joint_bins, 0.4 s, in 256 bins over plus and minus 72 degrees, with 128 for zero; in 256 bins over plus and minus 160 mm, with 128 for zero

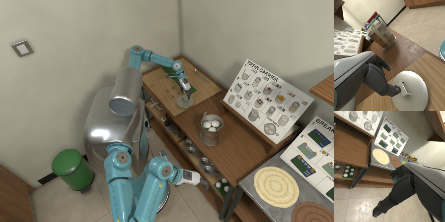R joints 63 74 -15 140 80 -102 53, 401 -313 1052, 0 0 -100, 100 0 0, 96, tips 15 -12 123, 21 106 124, 4 106 125. L joints 82 99 -88 110 119 -47 -59, 391 424 849, 0 0 -100, -60 80 0, 36, tips 15 -12 124, 15 -81 125, 6 -43 74. Torso joints 226. Base. Camera 389 -669 1947, -9 65 -75, 100 4 -9

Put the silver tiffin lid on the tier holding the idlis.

128 128 128 128 128 128 128 255 128 128 128 128 128 128 128 128 128 137 129 118 124 131 124 118 96 128 128 128 128 128 128 128 128 128 128 128 128 128
